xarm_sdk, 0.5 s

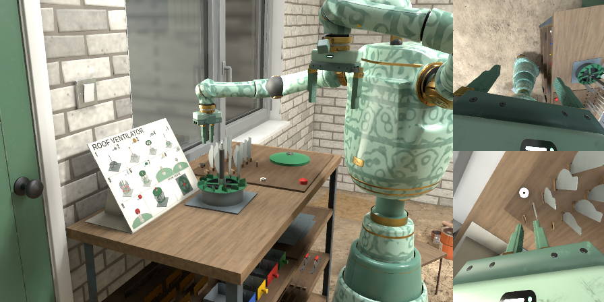R 515 -527 145, 0 -2 -100, -98 -20 1, 22. L 422 260 433, 0 0 -100, 43 -90 0, 110. Base. Camera 1010 1202 621, -30 -91 -28, -95 32 0
right.set_servo_cartesian([514.9, -527.1, 144.6, 179.5, -0.9, -78.5])
right.set_gripper_position(169)
left.set_servo_cartesian([421.5, 259.8, 433.5, 180.0, 0.0, 25.2])
left.set_gripper_position(850)
base.move(0.0, 0.0, 0.0)

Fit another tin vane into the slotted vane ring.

right.set_servo_cartesian([498.8, -530.4, 109.6, 179.4, -0.6, -78.5])
left.set_servo_cartesian([421.8, 260.1, 433.3, 180.0, 0.0, 25.2])
